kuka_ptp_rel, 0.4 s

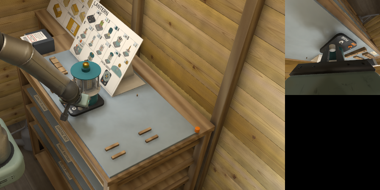R joints 71 11 59 142 54 22 75, 421 4 70, 40 37 -84, -68 74 0, 20. Torso joints 516. Camera -62 -975 1100, 48 58 -66, 81 -58 8

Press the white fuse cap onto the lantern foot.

PTP_REL {A1 -0.49, A2 -1.85, A3 4.17, A4 2.29, A5 4.52, A6 -0.84, A7 -1.81}
GRIP(0.0)
